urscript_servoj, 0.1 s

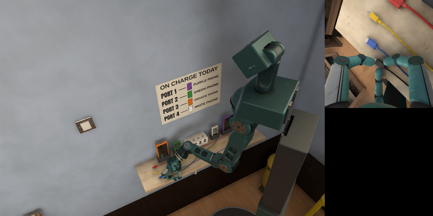R joints 6 3 80 65 -70 91, 458 111 5, 18 38 -91, -38 -83 -42, 23, tips 0 -20 136, 18 10 137, -17 10 137. Torso joints 815. Base. Camera -116 713 1285, 51 -57 -65, -81 -58 -12
servoj([0.1078, 0.0602, 1.3917, 1.1423, -1.2223, 1.5957])
rq_move(215)
set_thumb([0.000, -0.020, 0.136])
set_index([0.018, 0.010, 0.137])
set_middle([-0.017, 0.010, 0.137])
set_torso([0.815])
set_base([0.000, 0.000, 0.0000])

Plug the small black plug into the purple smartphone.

servoj([0.1059, 0.0622, 1.3822, 1.1458, -1.2190, 1.5912])
rq_move(231)
set_thumb([0.000, -0.016, 0.136])
set_index([0.013, 0.007, 0.137])
set_middle([-0.012, 0.007, 0.137])
